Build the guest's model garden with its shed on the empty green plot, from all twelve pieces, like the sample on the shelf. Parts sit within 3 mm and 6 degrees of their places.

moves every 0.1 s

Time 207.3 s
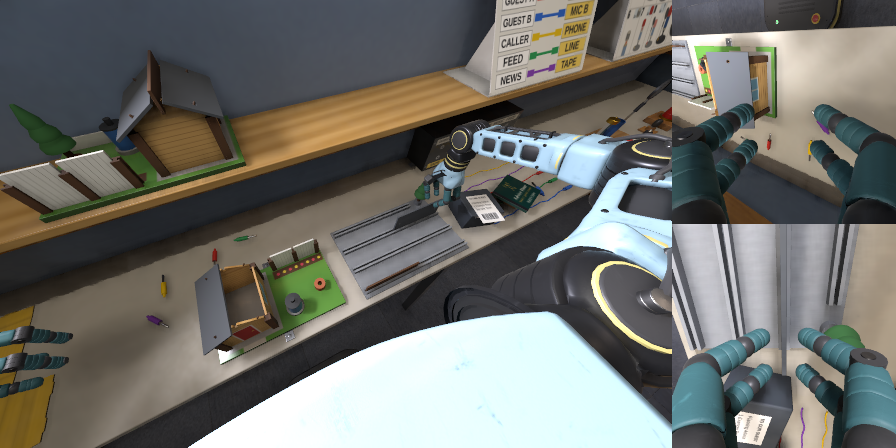C554 R582635371500600500456500590021t518482631i519519631m481518631r481482631e605551303 L386602257545587522422550462050t519533631i519467631m481467631r481533631e387553172 E474554

R500518499t500504500i500496500m500495500r500505500
R500514500t500504500i500496500m500495500r500505500
R501508499t500504500i500496500m500495500r500505500
Rt500504500i500496500m500495500r500505500
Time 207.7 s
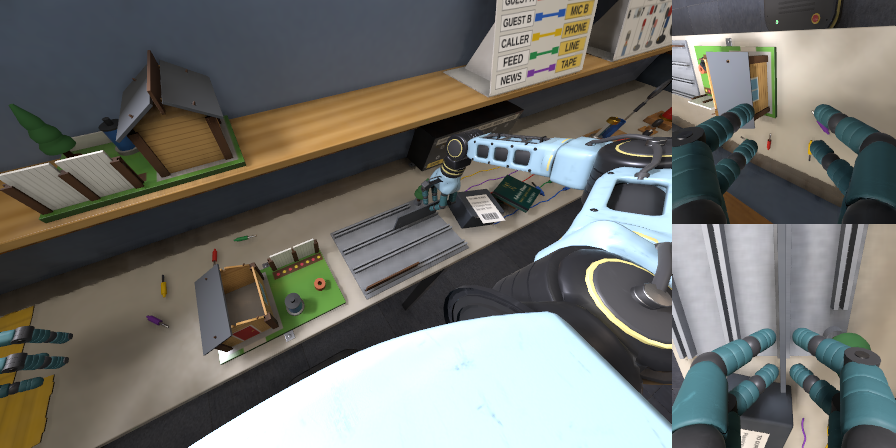C554 R582640371500600500456500590012t518486631i519514631m481512631r481488631e604552305 L386602256545587522422550462050t518533631i519467631m481467631r481533631e387553172 E474554

Rt500504500i500496500m500495500r500505500
Rt500504500i500496500m500495500r500505500
Rt500504500i500496500m500500501r500501500
Rt500504500i500496500m500500499
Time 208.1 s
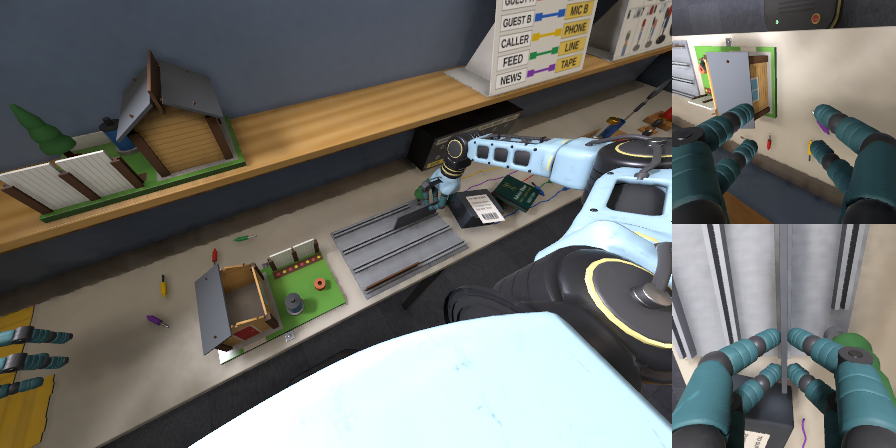C554 R582640371500600500456500590003t518491631i519510631m481510632r481491632e604552305 L386602256545587522422550462050t519533631i519467631m481467631r481533631e387553172 E474554

Rt501500500i500500501m500497499r500502499
Rt500508496i500486493m500483492r500517492
Rt500516490i500474484m500471483r500528483
Rt500522487i500467477m500465476r500535476
Rr500534476
